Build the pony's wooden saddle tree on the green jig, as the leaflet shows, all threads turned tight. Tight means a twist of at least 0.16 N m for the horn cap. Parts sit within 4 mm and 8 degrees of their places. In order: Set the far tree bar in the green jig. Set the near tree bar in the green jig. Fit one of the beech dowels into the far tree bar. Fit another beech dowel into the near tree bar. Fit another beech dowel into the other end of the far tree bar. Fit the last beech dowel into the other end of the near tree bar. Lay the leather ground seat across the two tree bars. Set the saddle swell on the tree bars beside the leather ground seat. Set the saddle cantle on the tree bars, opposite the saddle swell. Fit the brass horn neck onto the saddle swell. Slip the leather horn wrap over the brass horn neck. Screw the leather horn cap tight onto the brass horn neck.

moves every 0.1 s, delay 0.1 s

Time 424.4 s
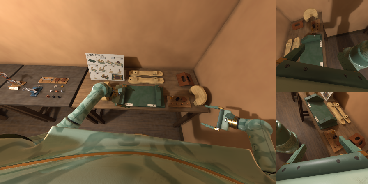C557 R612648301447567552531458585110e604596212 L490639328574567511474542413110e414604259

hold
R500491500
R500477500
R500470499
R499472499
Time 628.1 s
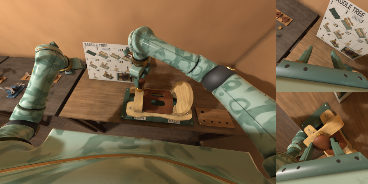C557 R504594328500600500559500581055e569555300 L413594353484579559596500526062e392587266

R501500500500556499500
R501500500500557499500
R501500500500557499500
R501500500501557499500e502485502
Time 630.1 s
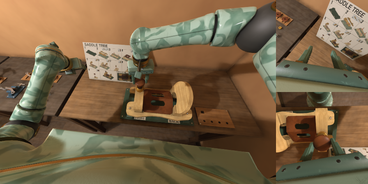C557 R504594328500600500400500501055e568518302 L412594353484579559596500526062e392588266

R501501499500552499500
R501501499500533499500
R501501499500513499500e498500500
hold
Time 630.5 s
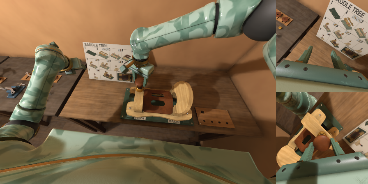C557 R504594328500600500423500564055e565511301 L413594353484579559596500526062e392588266

hold
R500500500500500500500
hold
hold
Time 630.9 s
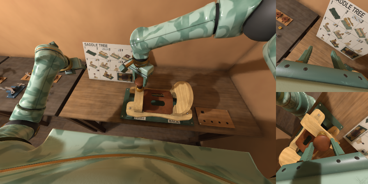C557 R504594328500600500425500567055e565511301 L413594353484579559596500526062e392587266

hold
R500500500500500500500
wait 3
R501500500500500500511
hold
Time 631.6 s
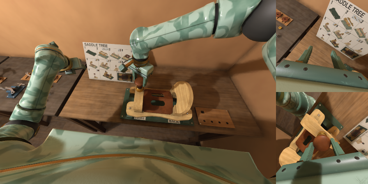C557 R504594328500600500425500567055e565512301 L412594353484579559596500526062e392587266

hold
R500499499500485500500
R500500498500463500500
R501501498500448500500
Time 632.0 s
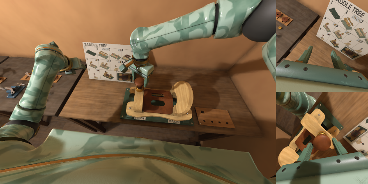C557 R504594328500600500421500561066e566512301 L412594353484579559596500526062e392587266

R501501500501444500500
R501500500501444500500
R500499499500444500500
R500499499500444500500
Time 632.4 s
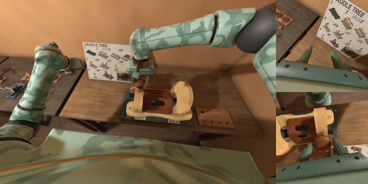C557 R504594328500600501401500488066e569520303 L412594353484579559596500526062e392587266

R500500500500444500500
R500500500500444500500
R500500500500444500500
R500500500501444500500
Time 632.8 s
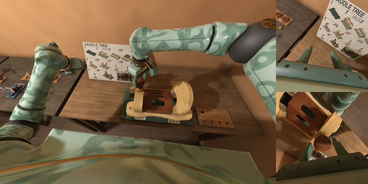C557 R504594328500600500440500420066e571528303 L412594353484579559596500526062e392587266

R500500499501444500500
R500499499500444500500
R500499499500444500500
R499500500501444500500
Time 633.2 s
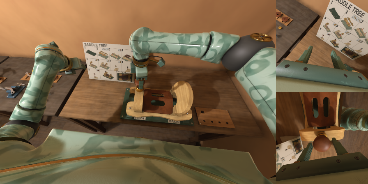C557 R504594328500600500517500401066e572535303 L412594353484579559596500526062e392587266

R500500500501444500500
R500500499500444500500
R500500499500444500500
R500500499501444500500
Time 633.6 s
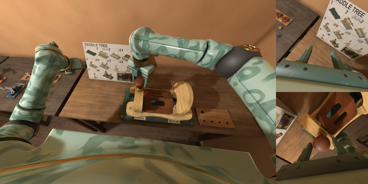C557 R504594328500600500583500444066e572542303 L412594353484579559596500526062e392587266

R500499500501445500500e497519497
R500499500500444500500
R500500500500444500500
R500500500500444500500
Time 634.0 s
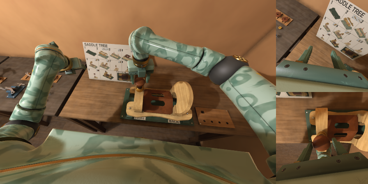C557 R504594328500600500598500522066e571549302 L412594353484579559596500526062e392587266

R500500499501444500500
R500500499501444500500e494518495
R500500499500444500500
R500500500500458500500
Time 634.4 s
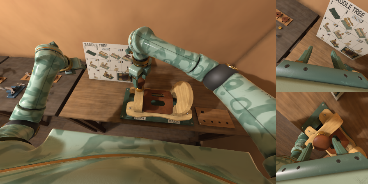C557 R504594328500600500552500586066e569556300 L412594353484579559596500526062e392587266

R500500500500480500500
hold
R500499499500500500484
hold
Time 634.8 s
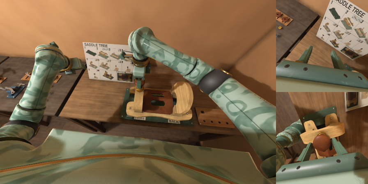C557 R504594328500600499516500599066e567559299 L412594353484579559596500526062e392587266

hold
hold
hold
R500500500500515500500
R500500500500537500500
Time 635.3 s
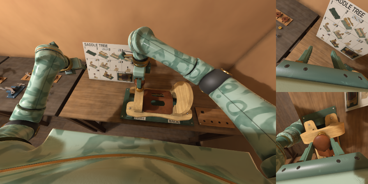C557 R504594328500600500516500599055e567559299 L412594353484579559596500526062e392588266

R501500500500552500500e506487504
R501500500500556500500
R501500500500557500500
R501500500500557500500
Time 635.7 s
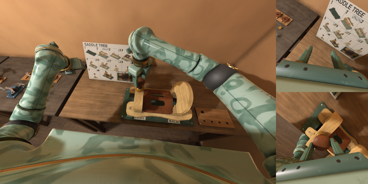C557 R504594328500600500572501569055e570554301 L413594353484579559596500526062e392587266

R501500500500558499500e503485503
R501500500500558499500
R501500500500557500500
R501500500500557500500
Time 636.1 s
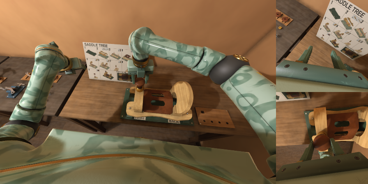C557 R504594328500600500600500493055e571547302 L413594353484579559596500526062e392587266

R501500500500557500500
R501500501499557499500
R501500500499558499500
R501501500500558499500
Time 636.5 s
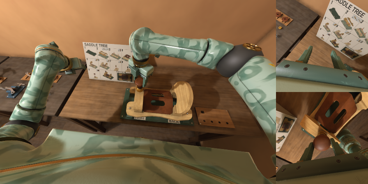C557 R504594328499600500563501422055e572539303 L412594353484579559596500526062e392587266

R501501500500557500500
R501501500500557500500e500487500
R501501499500557500500
R501501499499558500500
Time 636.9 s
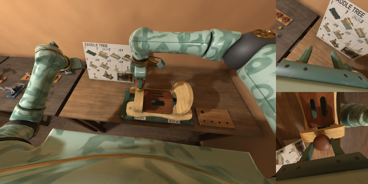C557 R504594328500600501485501401055e572532303 L413594353484579559596500526062e392587266

R501501499499557500500
R501501499500557500500
R501501499500557499500
R501501499500557499500
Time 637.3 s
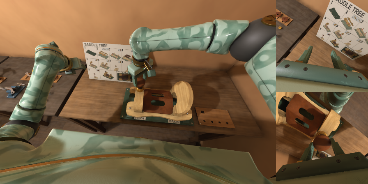C557 R504594328500600500423500436055e571524303 L413594353484579559596500526062e392587266

R501501499500557500500
R501501499500557500500
R501501498500557499500
R501501498500558499500
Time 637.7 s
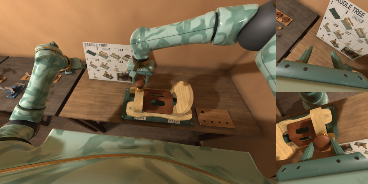C557 R504594328500600500403500523055e568516302 L413594353484579559596500526062e392587266

R501501498499557500500
R501501499499557500500
R501501499500543499500
R500501499500521499500
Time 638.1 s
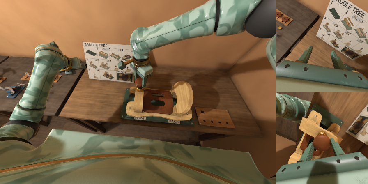C557 R504594328500600500451500587055e564509300 L413594353484579559596500526062e392587266

R500501499500505500500
hold
R501500500500500500500
hold
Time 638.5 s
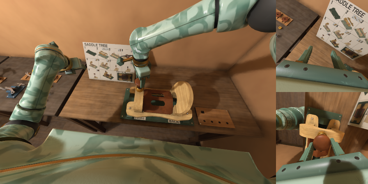C557 R504594328500600500469500595055e562507300 L413594353484579559596500526062e392587266

hold
hold
hold
R500500500500500500500
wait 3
R501500500500500500511
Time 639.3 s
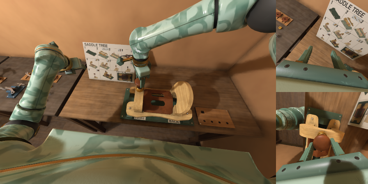C557 R504594328500600500469501595055e562507300 L413594353484579559596500526062e392587266

hold
hold
hold
R500499499500493500500
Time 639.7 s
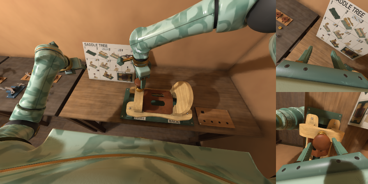C557 R504594328500600500469501595066e562507300 L412594353484579559596500526062e392587266

R500500498500472500500
R500501498500453500500
R500500499500444501500
R500499500500443501500
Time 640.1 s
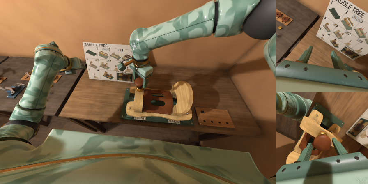C557 R504594328501600500430501571066e564510301 L412594353484579559596500526062e392587266

R500500500500444500500
R500500500500444500500
R500500499500444500500
R500500499500444500500
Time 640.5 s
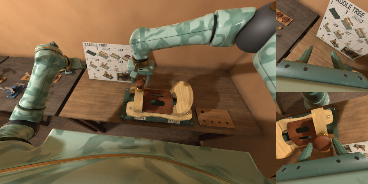C557 R504594328500600500400500497066e569519302 L413594353484579559596500526062e392587266

R500500500500444500500
R500499500500443500500
R500499500500443500500
R500500499500444500500
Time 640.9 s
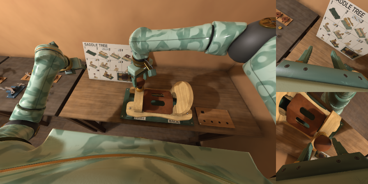C557 R504594328500600500434500425066e571527303 L412594353484579559596500526062e392587266

R500500499500444500500
R500500499500444500500
R500500500500443500500
R500500500500444500500
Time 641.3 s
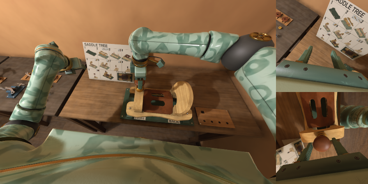C557 R504594328501600500509500400066e572534303 L412594353484579559596500526062e392587266

R500500500500444500500
R500500499500443500500
R500499499500443501500
R500499499500444501500
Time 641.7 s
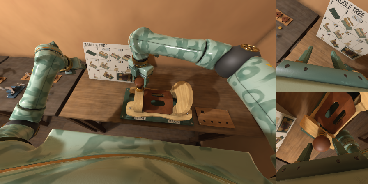C557 R504594328501600500579499438066e571541303 L412594353484579559596500526062e392587266

R500500500500444500500
R500500500500444500500e495519497
R500500500500444500500
R500500500501444500500
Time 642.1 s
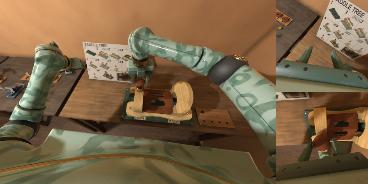C557 R504594328500600499599500515066e571548302 L412594353484579559596500526062e392588266

R500500499501443500500
R500499499500443500500e494518496
R500499499500444500500
R500500500500451500500
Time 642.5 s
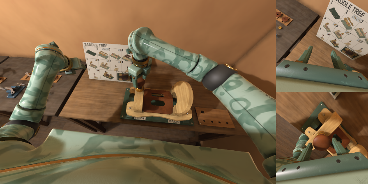C557 R504594328501600500556500583066e569555300 L413594353484579559596500526062e392587266

R500500500500471500500
hold
hold
R500500499500500500484
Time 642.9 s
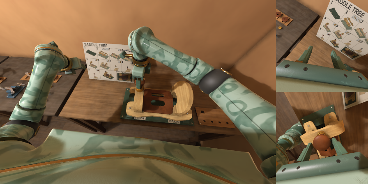C557 R504594328501600500524500597066e567559299 L412594353484579559596500526062e392587266

hold
hold
hold
R500499500500507500500
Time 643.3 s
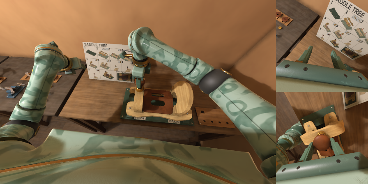C557 R504594328501600500523500597055e567559299 L412594353484579559596500526062e392587266

R500499500500528500500
R500500500500547500500e505488503
R501500500500556500500
R501500500500557500500
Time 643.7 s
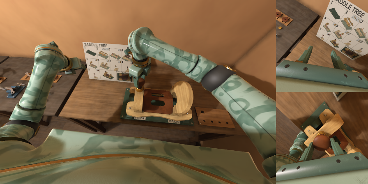C557 R504594328501600500556500583055e568556300 L412594353484579559596500526062e392587266

R501500500500557500500
R501500500500558499500e503483504
R501500500500558499500
R501500501500557499500
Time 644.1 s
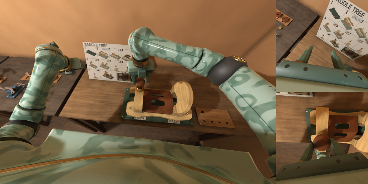C557 R504594328500600500600500504055e571549302 L413594353484579559596500526062e392587266

R501500501500557499500
R502500500500557499500
R502500500500557499500e503485501
R502500500500557499500
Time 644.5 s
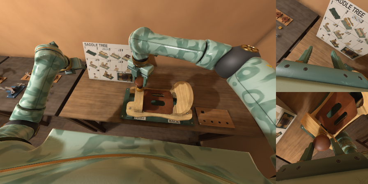C557 R504594328500600500571500430055e572541303 L413594353484579559596500526062e392587266

R501500500500557499500
R501500500500558499500
R501500499500558499500
R501500499500557500500
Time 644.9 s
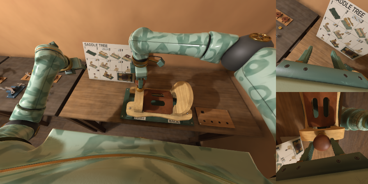C557 R504594328500600500495500400055e572534303 L412594353484579559596500526062e392587266

R501500499500557500500
R501500499500557500500
R500501499500557500500
R500501499500557499500
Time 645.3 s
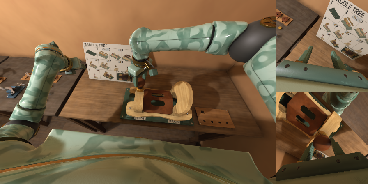C557 R504594328500600500431500428055e571526303 L412594353484579559596500526062e392587266

R501501499500558499500
R501501499500557499500
R501501498500557499500
R502501498500557499500
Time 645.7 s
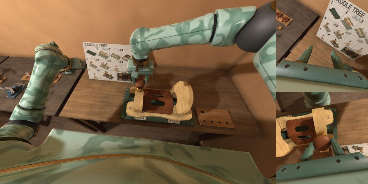C557 R504594328500600500401500512055e568518302 L413594353484579559596500526062e392587266

R502501498500557499500
R501501498500557499500
R501501498500557499500
R501500498500550499500
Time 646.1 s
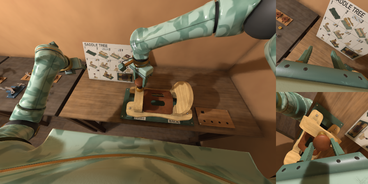C557 R504594328500600500442500582055e565510301 L413594353484579559596500526062e392587266

R501500499500530500500
hold
hold
hold
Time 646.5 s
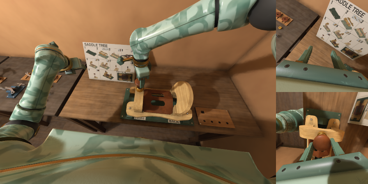C557 R504594328500600500476500597055e562506299 L413594353484579559596500526062e392587266

R500500499500500500511
hold
hold
hold
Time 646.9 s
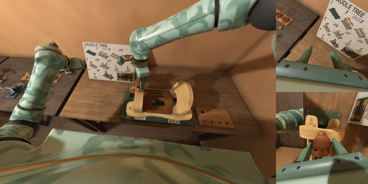C557 R504594328500600500476500597066e562506299 L412594353484579559596500526062e392587266

R500500500500493500500
R500500500500472499500
R500500499500453500500
R500500499500445500500
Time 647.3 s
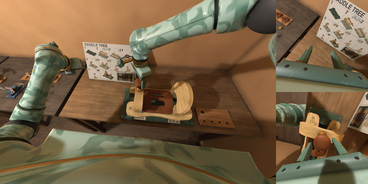C557 R504594328501600500451500587066e563507300 L413594353484579559596500526062e392587266

R500499500500444500500
R500499500500443500500
R500500500500443500500
R500500499500443500500
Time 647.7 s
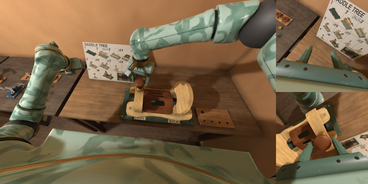C557 R504594328500600500403500524066e567516302 L412594353484579559596500526062e392587266

R500500499500443500500
R500500500500443500500
R500500499500443500500
R500500499501443500500
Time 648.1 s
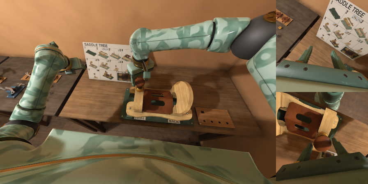C557 R504594328500600500416500445066e570524303 L412594353484579559596500526062e392587266

R500500500501443500500
R500499500500443500500
R500499499500443500500
R500500499501443500500
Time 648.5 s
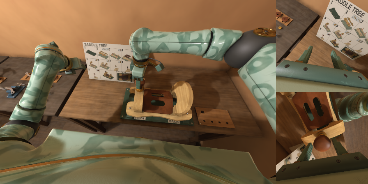C557 R504594328500600500483500401066e572531303 L412594353484579559596500526062e392587266

R500500499501443500500
R500500500500443500500
R500500500500443500500
R500500499501443500500
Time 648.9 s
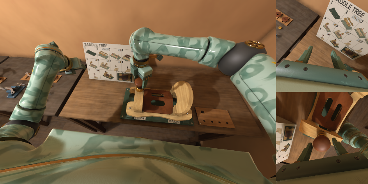C557 R504594328499600500553500415066e572538303 L412594353484579559596500526062e392587266

R500500499501443500500e497519498
R500500499500443500500
R500500500500443500500
R500499500501443500500
